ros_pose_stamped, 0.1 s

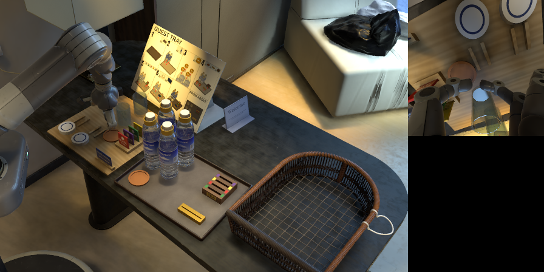R 396 430 812, -1 5 -100, -22 97 5, 13, tips 0 -19 158, 30 122 160, 0 17 160, -30 123 158. Base. Camera 486 -960 1934, 15 74 -66, 98 -18 2
pose: {position: {x: 0.3965, y: 0.4301, z: 0.8119}, orientation: {x: 0.112, y: -0.993, z: -0.026, w: 0.003}}
gripper: {position: 0.0133}
thumb: {thumb_x: 0.0000, thumb_y: -0.0193, thumb_z: 0.1577}
index: {index_x: 0.0303, index_y: 0.1218, index_z: 0.1596}
middle: {middle_x: 0.0000, middle_y: 0.0173, middle_z: 0.1601}
ring: {ring_x: -0.0303, ring_y: 0.1232, ring_z: 0.1584}
base: {forward: 0.0000, left: 0.0000, turn_left: 0.000}

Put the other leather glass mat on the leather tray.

pose: {position: {x: 0.3965, y: 0.4302, z: 0.8067}, orientation: {x: 0.112, y: -0.993, z: -0.026, w: 0.003}}
gripper: {position: 0.0132}
thumb: {thumb_x: 0.0000, thumb_y: -0.0185, thumb_z: 0.1578}
index: {index_x: 0.0303, index_y: 0.1257, index_z: 0.1558}
middle: {middle_x: 0.0000, middle_y: 0.0174, middle_z: 0.1600}
ring: {ring_x: -0.0303, ring_y: 0.1249, ring_z: 0.1575}
base: {forward: -0.0001, left: 0.0000, turn_left: 0.000}
